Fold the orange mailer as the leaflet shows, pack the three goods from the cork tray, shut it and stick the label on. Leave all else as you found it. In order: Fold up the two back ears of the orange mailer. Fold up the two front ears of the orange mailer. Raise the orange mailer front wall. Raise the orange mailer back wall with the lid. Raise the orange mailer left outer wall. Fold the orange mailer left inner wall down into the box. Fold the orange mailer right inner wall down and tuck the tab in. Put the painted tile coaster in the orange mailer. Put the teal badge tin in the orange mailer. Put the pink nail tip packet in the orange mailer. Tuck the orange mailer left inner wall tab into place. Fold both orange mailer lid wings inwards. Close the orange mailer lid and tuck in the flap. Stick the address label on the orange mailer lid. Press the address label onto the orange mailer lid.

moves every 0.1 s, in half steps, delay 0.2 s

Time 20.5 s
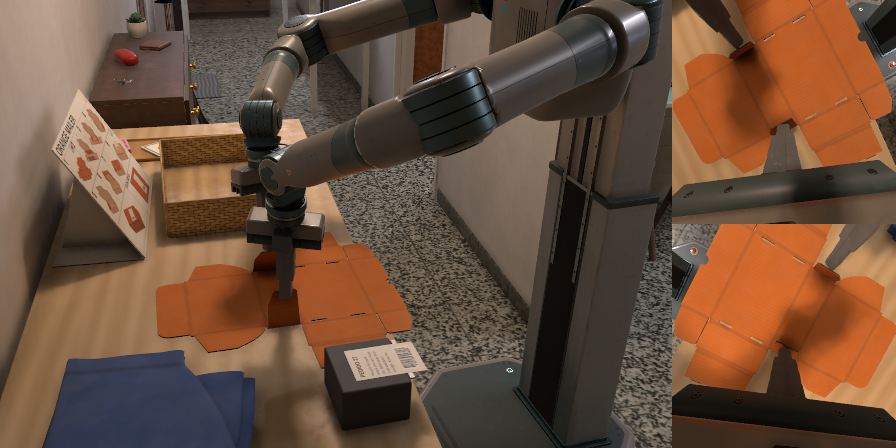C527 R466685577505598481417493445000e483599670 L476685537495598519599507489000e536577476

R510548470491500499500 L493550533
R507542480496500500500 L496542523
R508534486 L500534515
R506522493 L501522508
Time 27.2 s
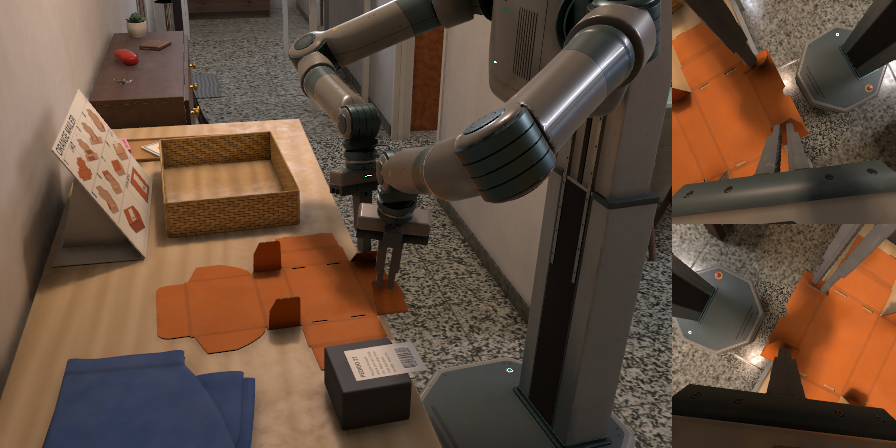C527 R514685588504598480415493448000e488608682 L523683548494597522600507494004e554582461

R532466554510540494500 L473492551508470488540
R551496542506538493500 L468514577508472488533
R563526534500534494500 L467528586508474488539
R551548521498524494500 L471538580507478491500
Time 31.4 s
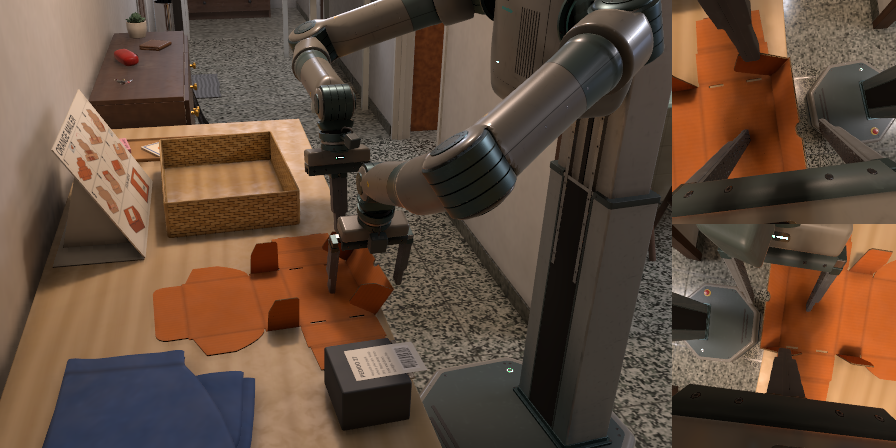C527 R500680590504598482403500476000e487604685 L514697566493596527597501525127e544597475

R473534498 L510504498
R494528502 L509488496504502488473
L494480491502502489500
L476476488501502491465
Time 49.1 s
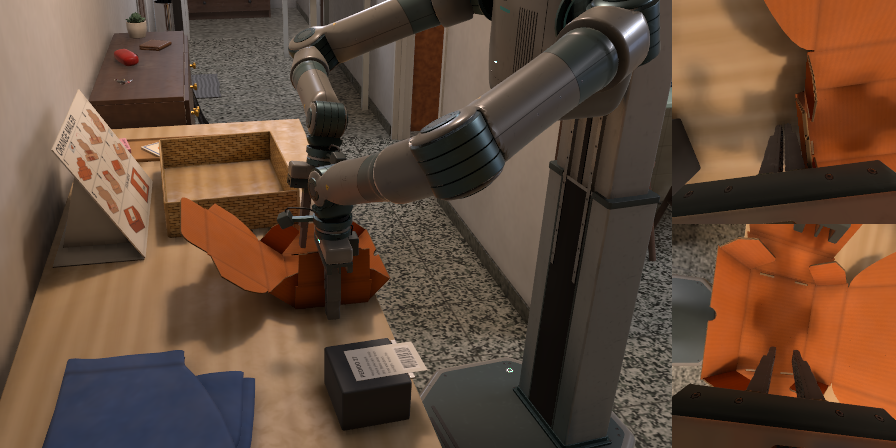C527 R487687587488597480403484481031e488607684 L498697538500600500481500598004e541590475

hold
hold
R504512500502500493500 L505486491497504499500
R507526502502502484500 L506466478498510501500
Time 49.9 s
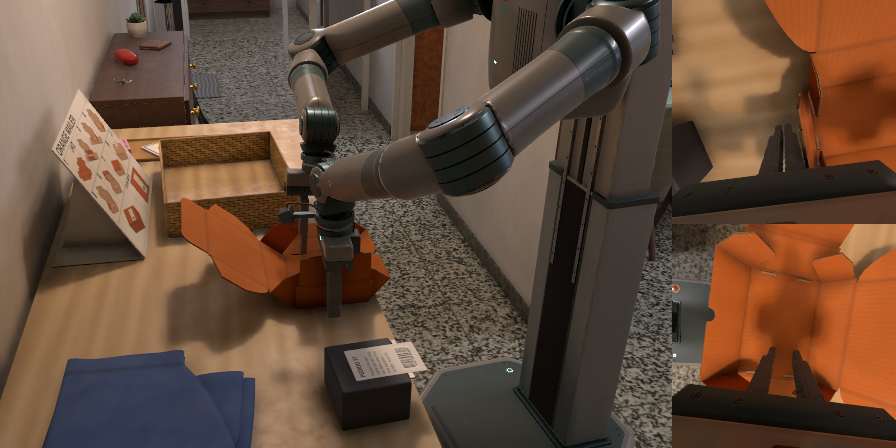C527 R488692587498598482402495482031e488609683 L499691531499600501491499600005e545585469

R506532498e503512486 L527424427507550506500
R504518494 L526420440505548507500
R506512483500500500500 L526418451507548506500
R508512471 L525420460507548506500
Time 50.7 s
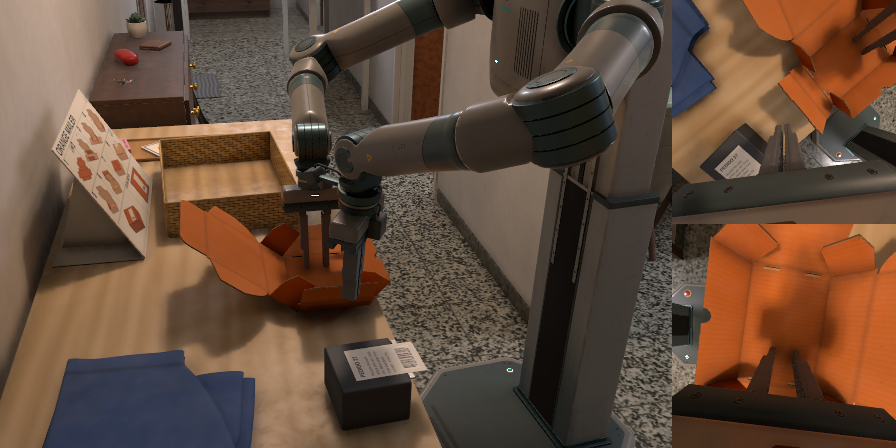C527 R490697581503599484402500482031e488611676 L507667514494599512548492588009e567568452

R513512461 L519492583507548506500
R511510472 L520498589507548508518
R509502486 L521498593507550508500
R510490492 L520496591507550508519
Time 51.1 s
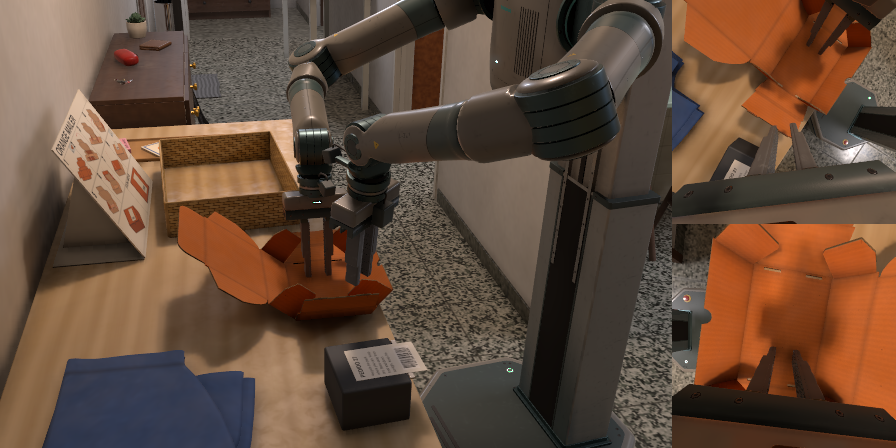C527 R491697576503599484402500482031e488612669 L510666524494598517567491574041e565568453

R520468503 L521496593507550508500e454508526
R536442514498500501495 L522500594507548506518e448508531
R551418527 L520514602507548506500e438514539
R568412538500500500487 L516534607507548506519
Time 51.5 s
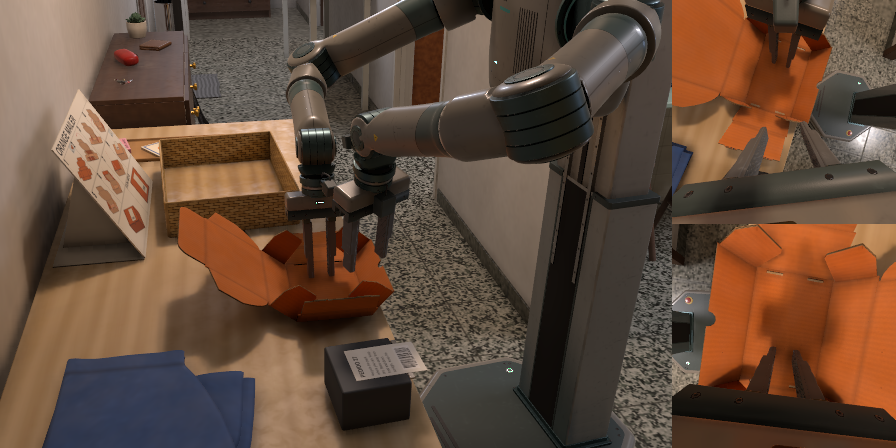C527 R493694575503599483402500482029e487611670 L513666538496597522585492552078e558569457

R582424550 L509560610507544506500
R592442559499500498493 L501580607507538506516
R595464568 L499590591506530504500
R590480572499500498492 L498592572504522505511
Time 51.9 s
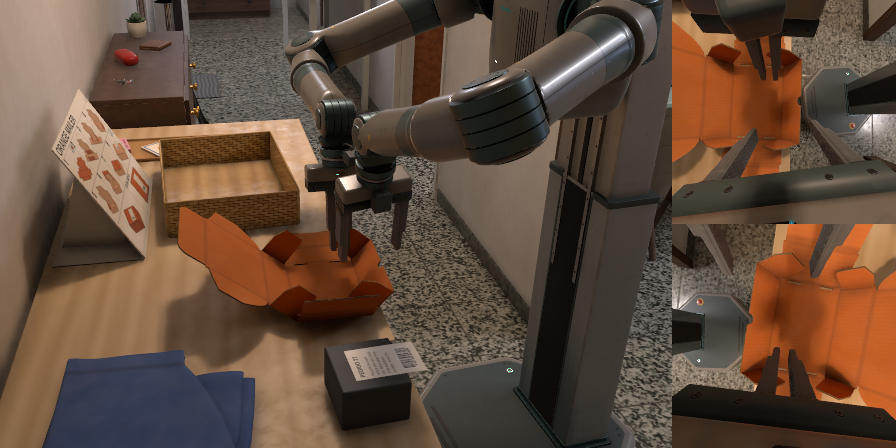C527 R507680583503598483402499482009e486607676 L515675558499596526596493526113e547576466

R564498570 L500590545501514504500
R534512560 L501586525501506504503e485560532
R512516541502500499500 L501574508501502502500
L501562502
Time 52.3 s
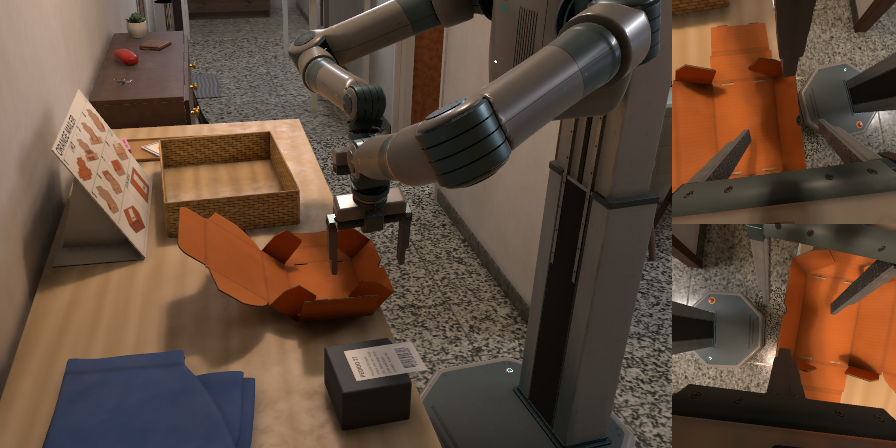C527 R517680593503598482402500482000e489609684 L515690565500596528598495518127e541587474

L500550500
L502542499
L503528501
R501500502 L504526500
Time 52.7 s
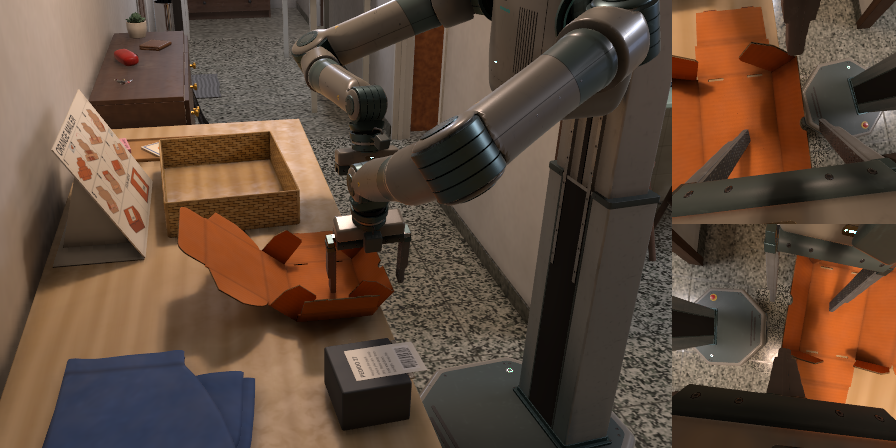C527 R517681595503598483402500482000e490610687 L515696565499596528598496518126e541593476

hold
hold
hold
hold
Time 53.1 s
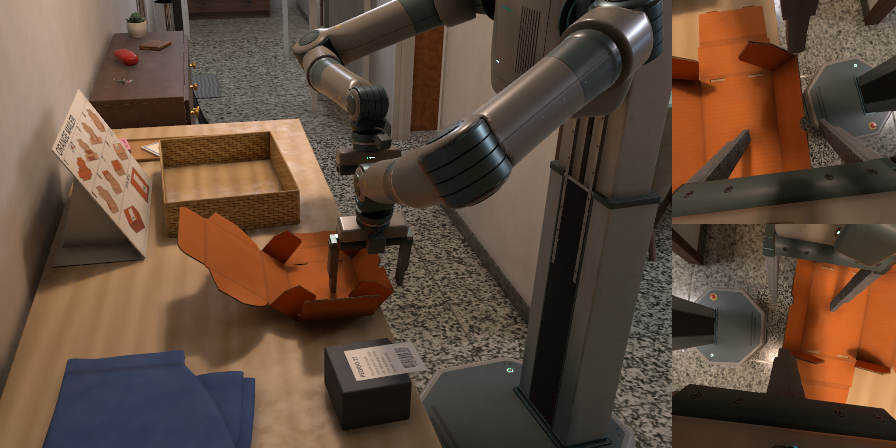C527 R517681595503598483402500482000e490610687 L515697565495596527598500519125e542594475

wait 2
R493496505
R486494508500502500500e495486509
R474492506
R466490500
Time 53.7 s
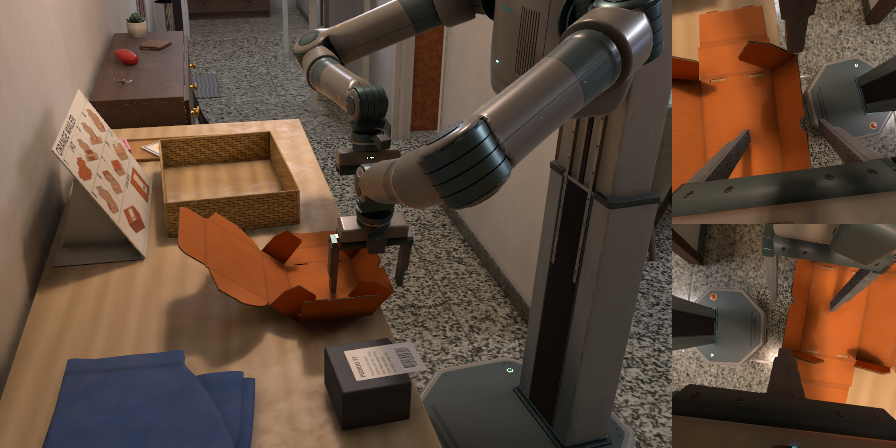C527 R517681595503598483402500482000e489609687 L515697565495596527598500519125e542594475

R455492494
R446496489
R444502488
R444508488
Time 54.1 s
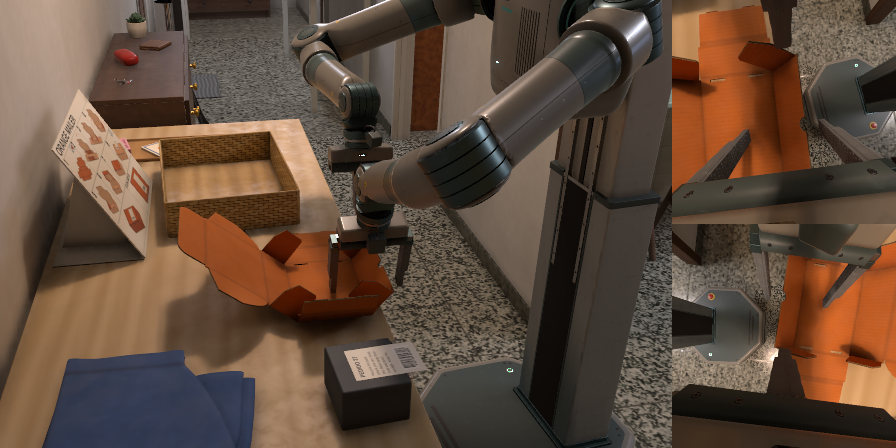C527 R511680595503598483401500483000e488606688 L515697565495596527598500519125e542594475

R447516491
R447522491
R450526492
R454526492 L504518500
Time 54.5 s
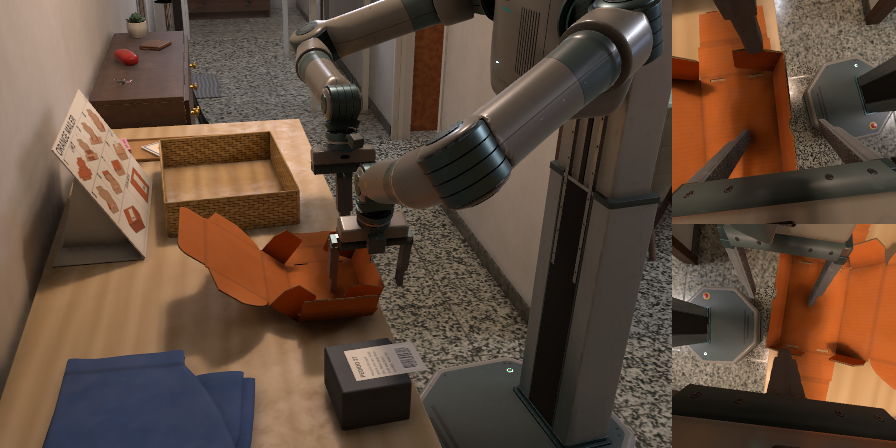C527 R502681593503598483401500483000e488605688 L515697565495596527598500519125e542594475

R471522496 L504504505502504489500
R487516499 L499488509502504489474
R496516501 L486480508
R496516501501502502500 L469478503502504493466
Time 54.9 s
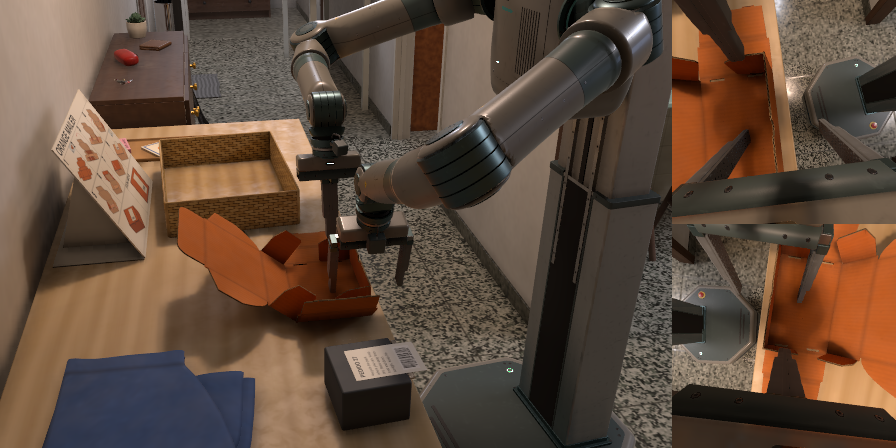C527 R497683592504598483402501483000e488605688 L515697565496596527598499518127e541593476

L446480493
L435490489e477478518
L440502489
L453510490
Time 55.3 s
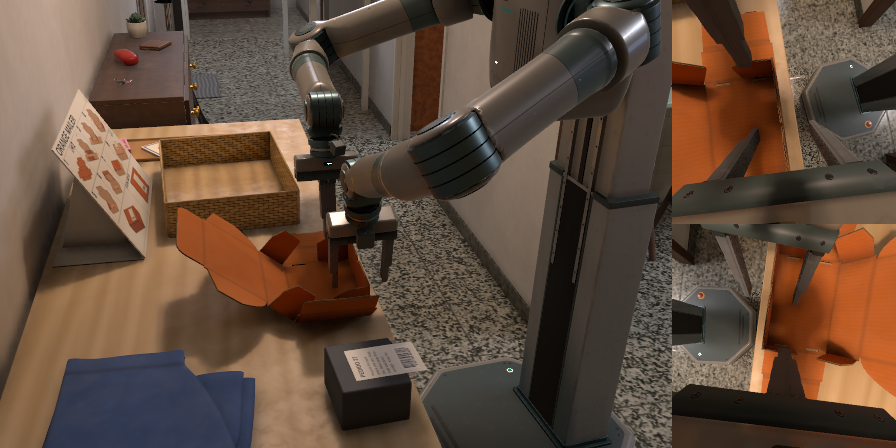C527 R496684592504598482401501483000e488605688 L509694566500596528599496517090e538590478

L474520495
L489526498
L497528499500500500500
R499512503 L500528500
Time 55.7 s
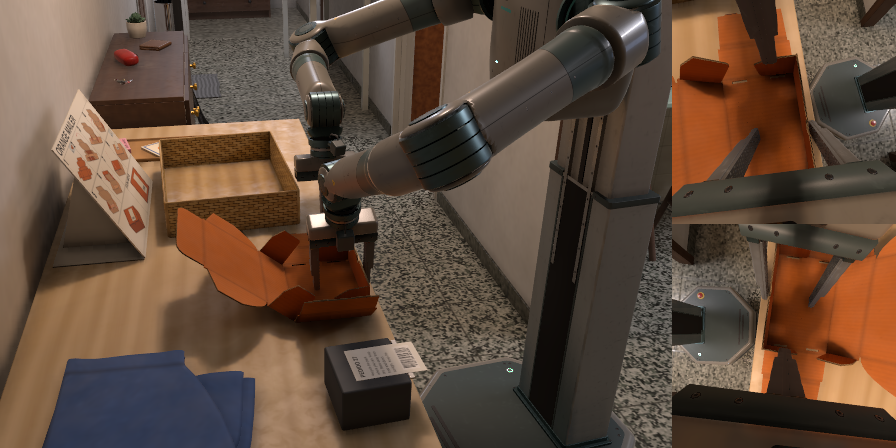C527 R496684592504598482401501483000e488605688 L502696564500596528599495516090e536590480

R494492500
R482470498
R451448491501500502500 L502526499
R421436484500500504500
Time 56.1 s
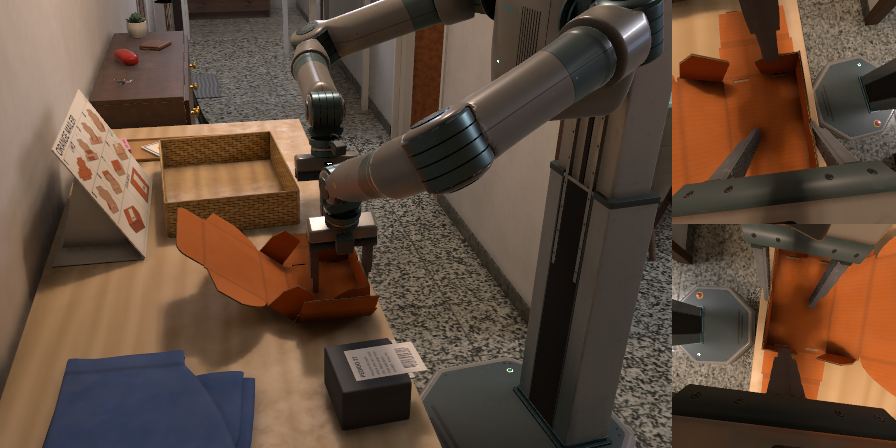C527 R496683592503598483401500483000e487604688 L501697564498596527599498517088e537591480

R391446478498500507500e478448483
R372462475498500507500
R363488474498500507500
R370510476499500509500
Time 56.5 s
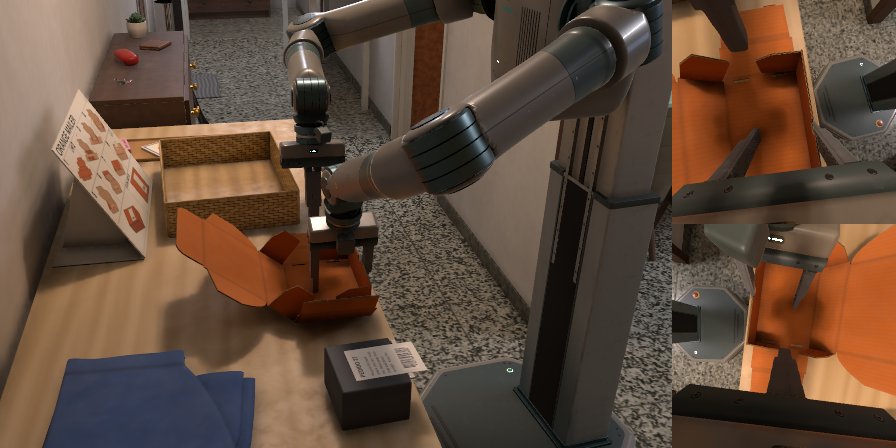C527 R483674590501598482401498483000e484597685 L501697564497596527599498517088e537591480

R405538483
R447552491
R480546497
R496528500
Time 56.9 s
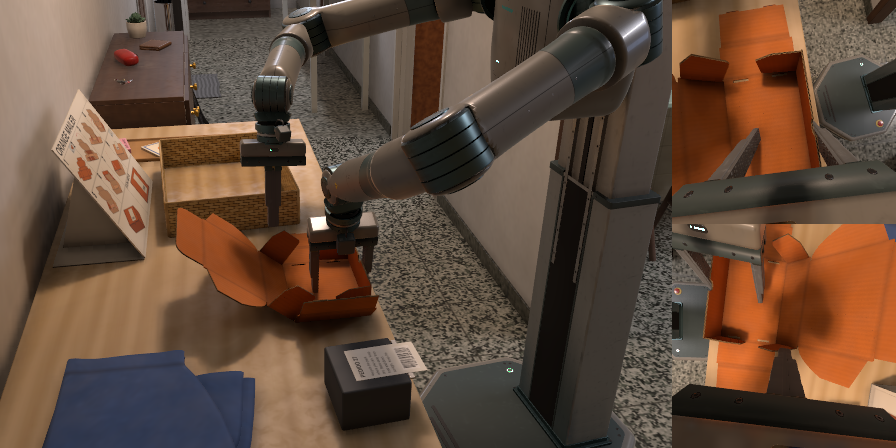C527 R464676587498598482402494483000e483597680 L501697564497596527599498517088e537591480

hold
hold
hold
R502500499498500501500
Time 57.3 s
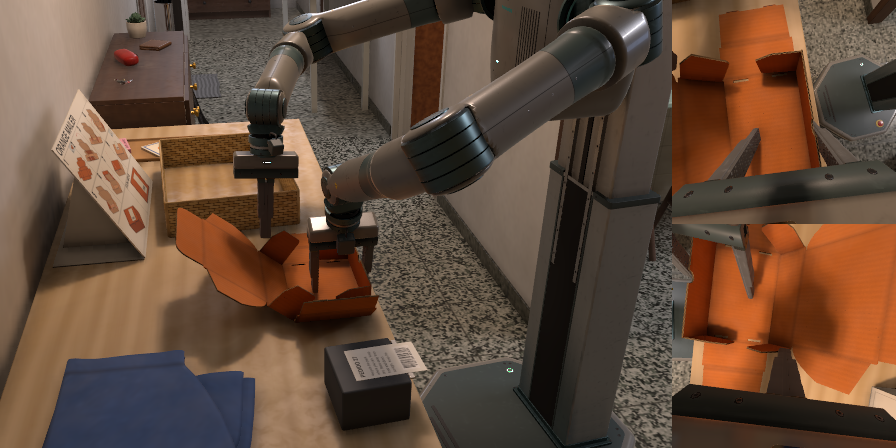C527 R463681587497598482402494483000e484599680 L501697564497596527599499517088e537591480

R506498500499498503500
R513494501
R523492504500498504500
R537494507498500505500
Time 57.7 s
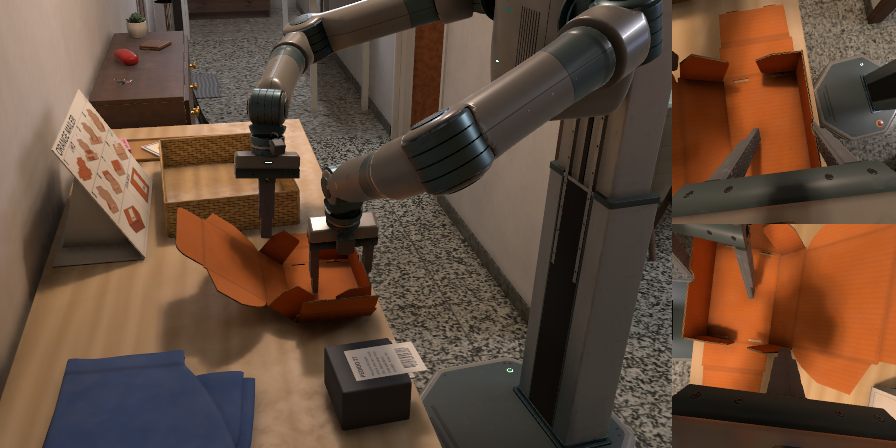C527 R464680587496598482402492483000e484599681 L501697564497596527599499517088e537591480

R551498510498500507500
R556504512498500507500
R556512512498500507500
R554518511498500507500e508514514
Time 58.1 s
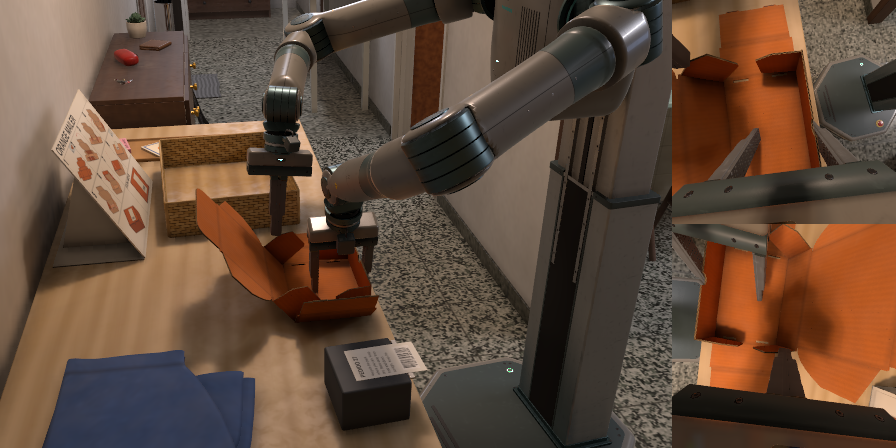C527 R471680588492598481402488483000e485600684 L501697564497596527599499517088e537591480

R552522512
R547522511500500504500
R545522510501500502514
R540516508
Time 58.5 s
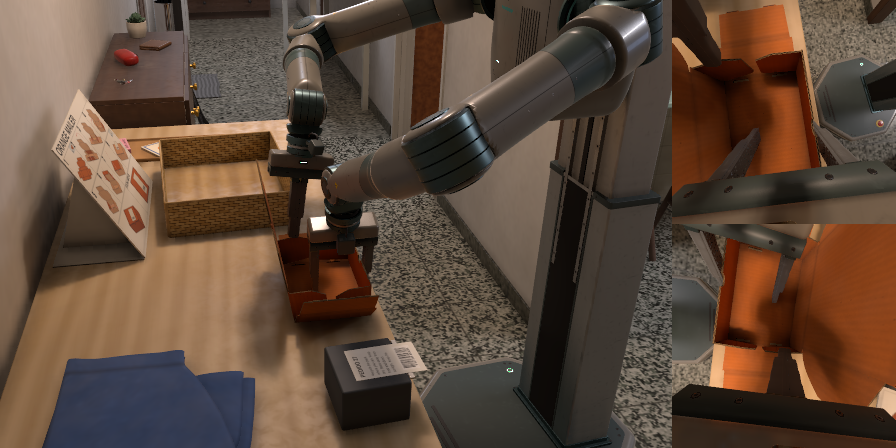C527 R479682589488597480403484483000e486602686 L501697564497596527599499517089e537591480

R535512508499500498530
R529508508
R524510506
R517512504
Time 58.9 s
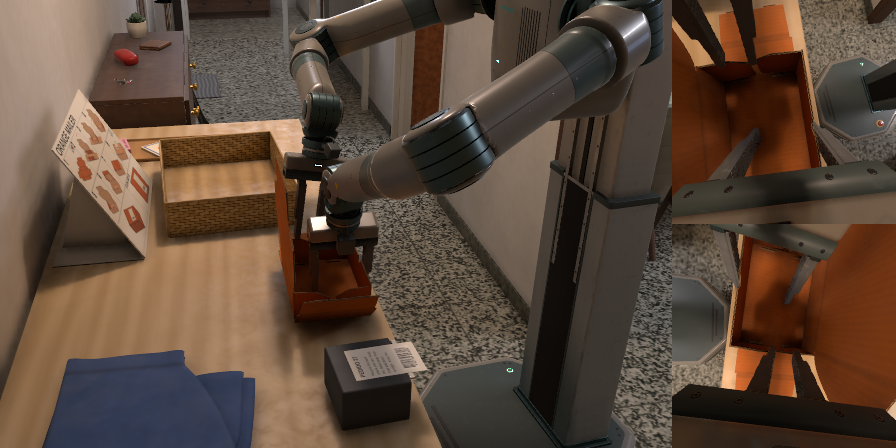C527 R485684591487597480403484483031e487604688 L501697564497596527599499517089e537591480

R513518499501498497500
R513520490
R514520482
hold
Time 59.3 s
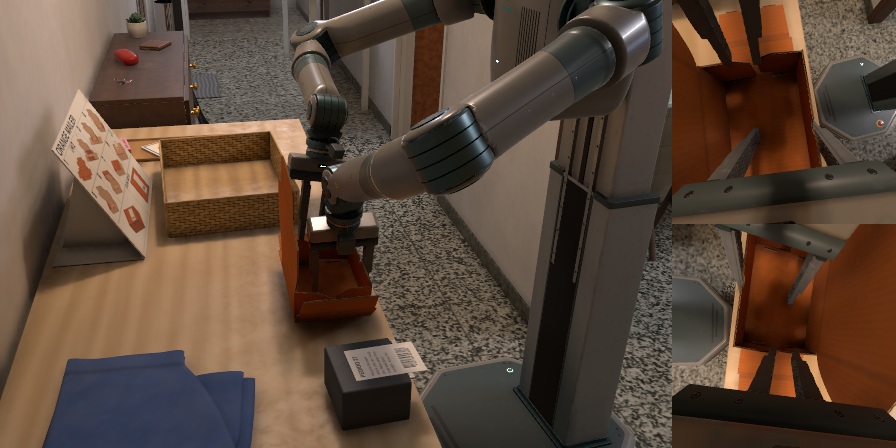C527 R486684591486597479403483483028e488605688 L501697564497596527599499517089e537591480

hold
R510518498
R510518503
hold
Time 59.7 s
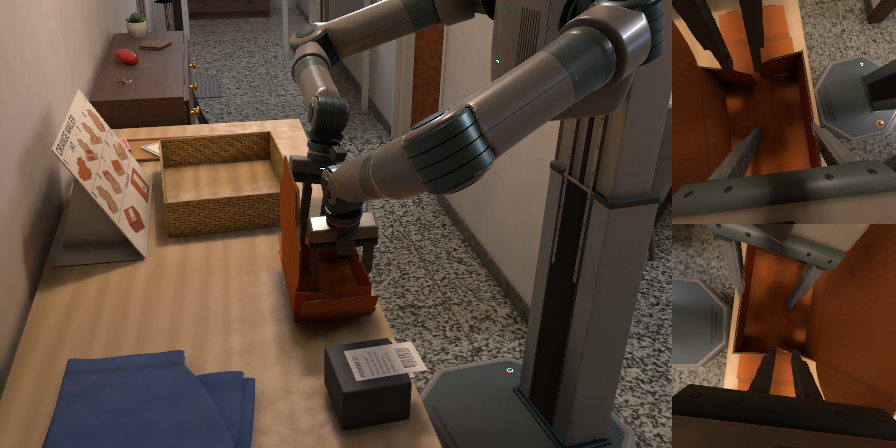C527 R486684588486597479403482483028e488606686 L501697564497596527599499517089e537591480

hold
R507508502
R504500500504500494500
R506492500505500490500
R511488500505500485506
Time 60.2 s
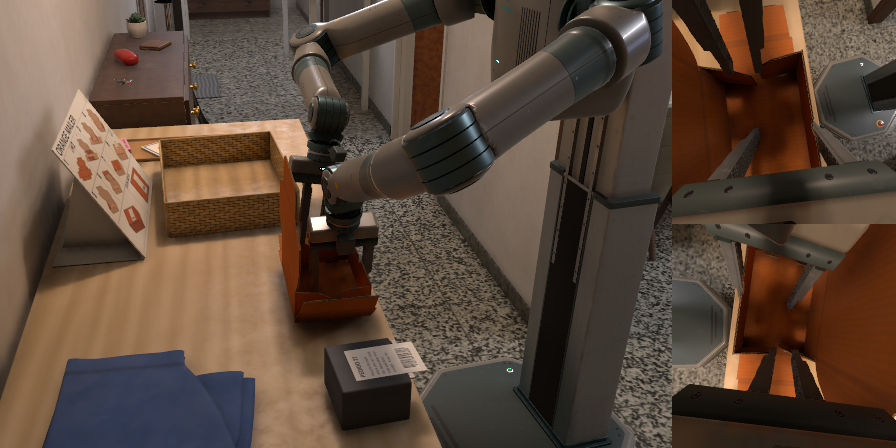C527 R486684588486597479403483483029e487606685 L501697564497596527599499517089e537591480

R516488502505500481500
R516492502505500481522
R513498499
R517512500503498490505
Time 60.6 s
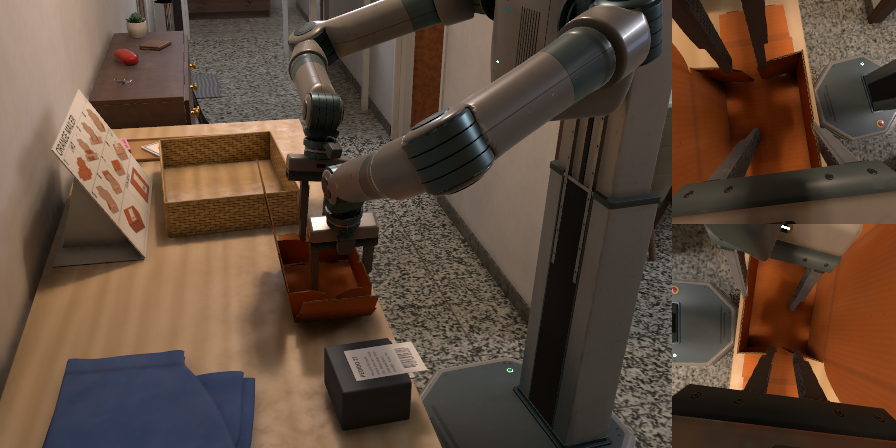C527 R488682588495598482402492483055e486604684 L501697564496596527599499517090e537591480

R515514494
R509516490501500497505
R509516486
R508520486501500497505
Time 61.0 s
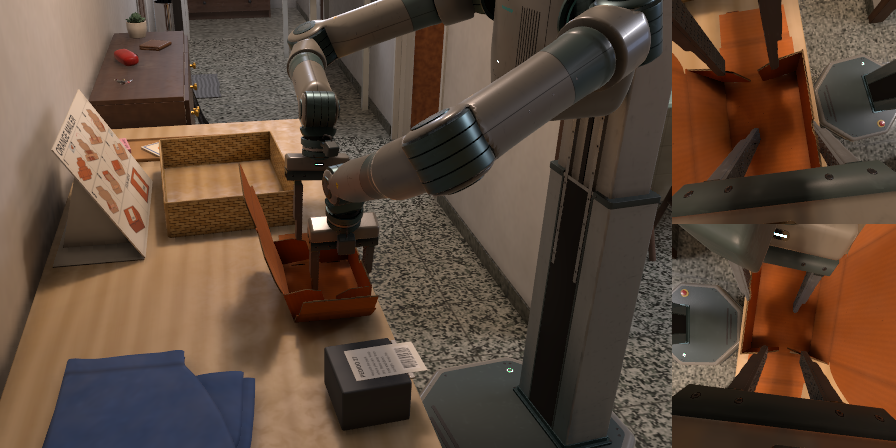C527 R489682587497598482402493483063e486604683 L501697564496596527599499517089e537591480

R507528491
R506534498
R505534502
R504532505
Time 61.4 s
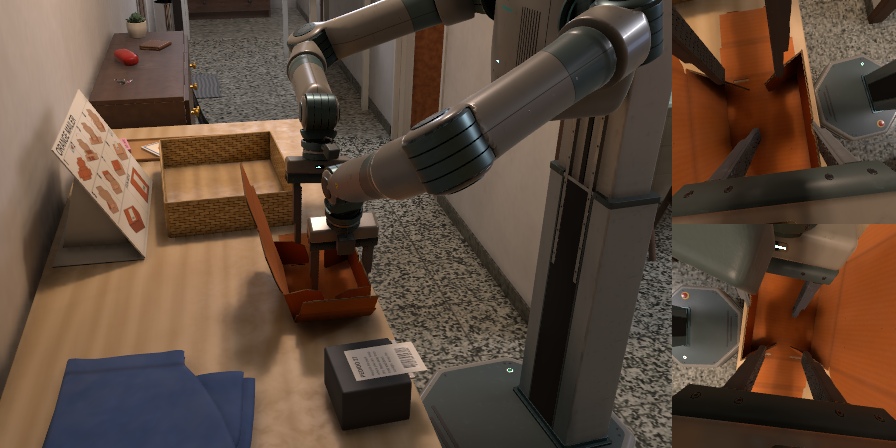C527 R489683584497598481402494483066e486605681 L501697564497596527599499517088e537591480

hold
hold
hold
hold
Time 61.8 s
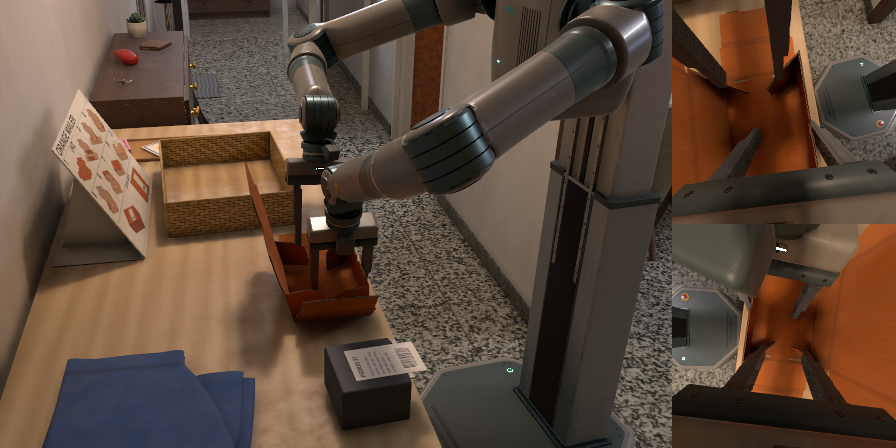C527 R489683584498598480402494483066e486605681 L501697564497596527599499517088e537591480

R506530509505500496500
R508530510505500491500
R510532509508500486500
R511532511509502484493
R511534511509502484500
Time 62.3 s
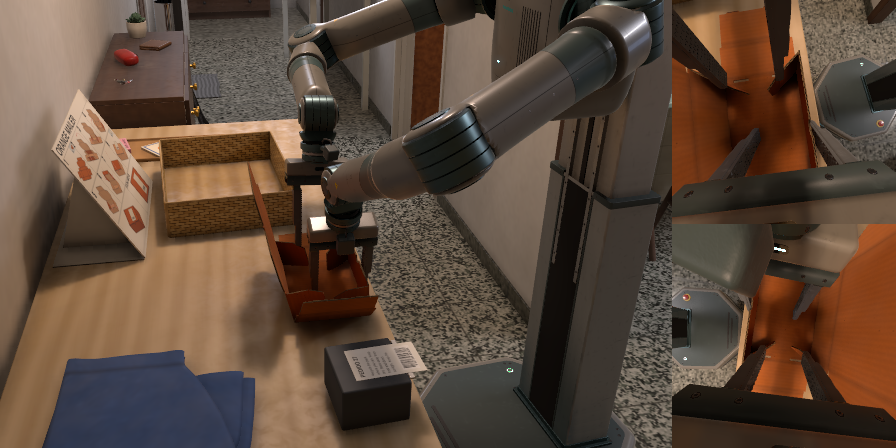C527 R490683584500598480402496482066e486605681 L501697564497596527599499517088e537591480

R508532510507502484493
hold
hold
hold
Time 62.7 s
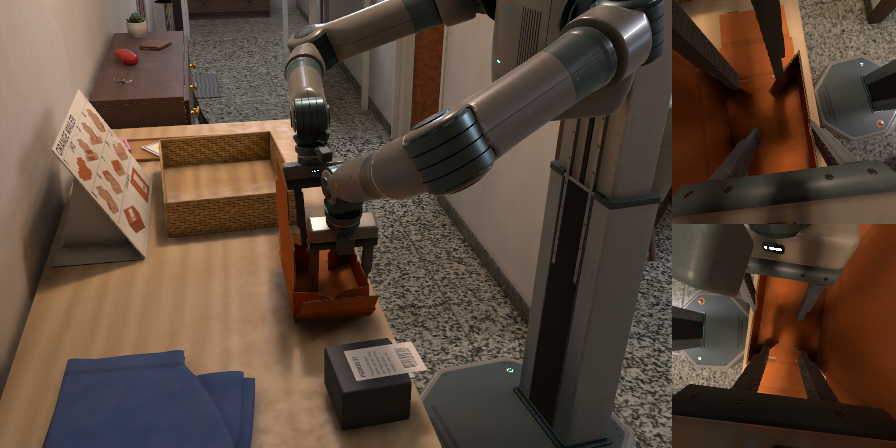C527 R492684584509598482402506483053e486606680 L501697564497596527599499517088e537591480

hold
hold
R502528510506500498500
R503530512506500498504
R504532511505500496500
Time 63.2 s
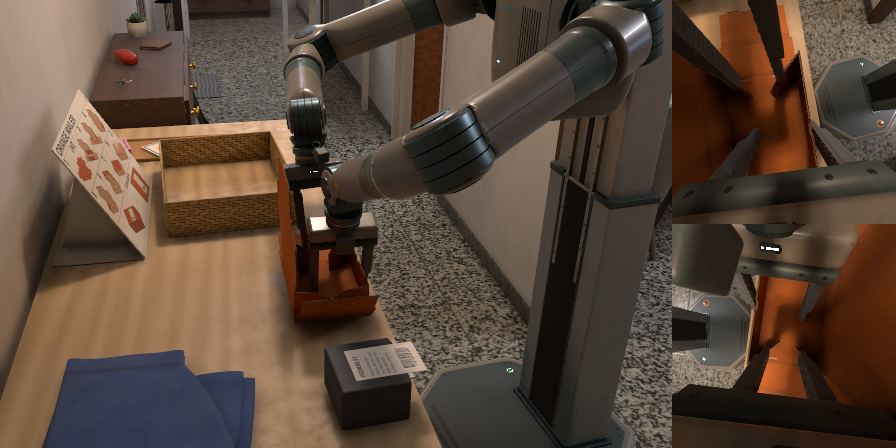C527 R492684584510598482402507483053e486606680 L501697564497596527599499517088e537591480

R503536512506502498505 L504522499
R503536514506502498500 L506504500501500497500
R501536514 L506482500499500503500
L509448501
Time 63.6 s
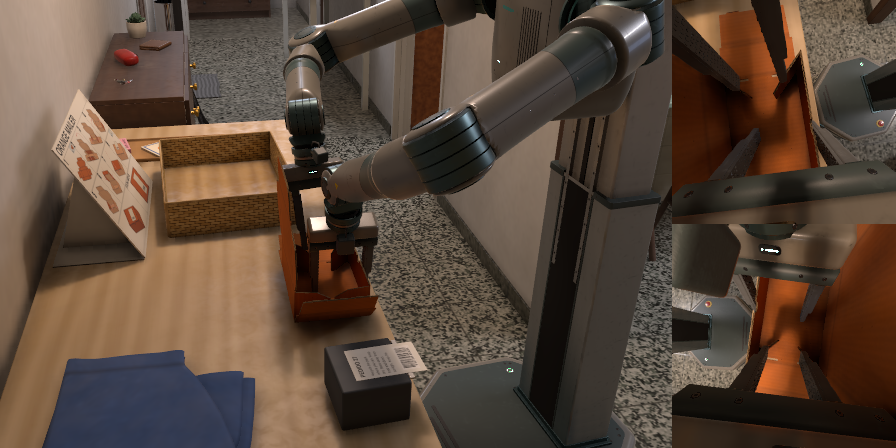C527 R492684583512598482402509483058e486606679 L501697564497596528599499517090e537591480

L509412501e501442480
L508386499499496498500e501422476
L508382493500492496500e505418474
Re501506491 L508406477502480493500e521440466
